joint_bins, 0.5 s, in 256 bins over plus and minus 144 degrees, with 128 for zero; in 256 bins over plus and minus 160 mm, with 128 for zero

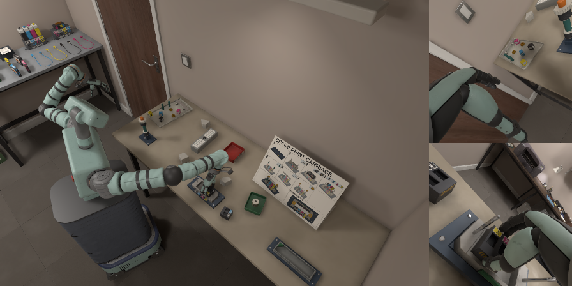R joints 103 53 -113 55 -111 136 -54, 539 -360 53, -1 0 -100, -95 -32 1, 44, tips 13 11 104, 18 68 105, 3 68 105. L joints -48 63 98 124 144 -113 41, 220 497 254, 0 0 -100, -100 0 0, 81, tips 13 10 103, 18 -89 104, 3 -90 105. Torso joints 196. Base. Camera 193 -1078 1314, 32 59 -74, 87 -49 -1

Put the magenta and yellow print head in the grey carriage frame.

127 128 129 129 128 127 131 94 128 128 128 128 128 128 128 128 128 128 128 128 128 128 128 128 255 128 128 128 128 128 128 128 128 128 128 128 128 128
